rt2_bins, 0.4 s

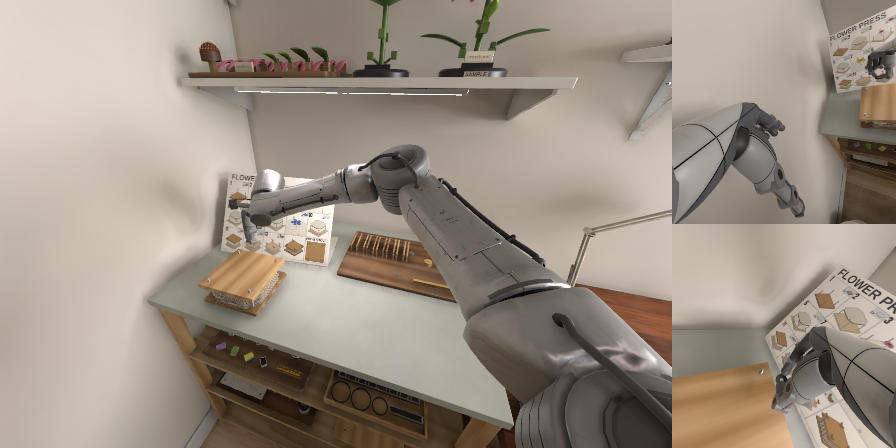R 827 -77 124, -5 21 -98, 100 9 -4, 4, tips 17 37 122, 18 65 124, 7 49 68, -11 46 61. L 604 303 378, 0 0 -100, -100 0 0, 104, tips 9 10 133, 25 -112 135, 6 -113 135, -11 -113 131. Base. Head -27 30. Camera 137 -39 558, 77 -39 -51, -45 -89 0

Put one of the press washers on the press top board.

0 138 147 120 129 122 113 255 127 127 128 128 129 128 128 128 128 128 128 128 128 128 128 128 128 128 0 128 128 128 128 128 128 128 128 128 128 128 128 128 128 128 128 128
